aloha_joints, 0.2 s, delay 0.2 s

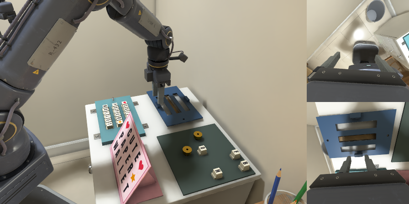R joints 19 36 0 85 -24 54 -142, 503 -377 779, 0 0 -100, -68 -73 0, 42. L joints -29 7 -9 107 -19 73 26, 368 168 958, 0 0 -100, 0 -100 0, 110. Torso joints 398. Base. Camera -94 -667 1226, 72 37 -58, 46 -89 -1
[-0.498, 0.125, -0.163, 1.870, -0.324, 1.282, 0.449, 1.00, 0.323, 0.628, 0.005, 1.489, -0.412, 0.950, -2.478, 0.38, 0.398, 0.000, 0.000, 0.000]

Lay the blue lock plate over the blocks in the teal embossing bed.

[-0.498, 0.125, -0.163, 1.871, -0.324, 1.282, 0.449, 1.00, 0.329, 0.672, -0.008, 1.498, -0.425, 0.903, -2.455, 0.38, 0.398, 0.000, 0.000, 0.000]
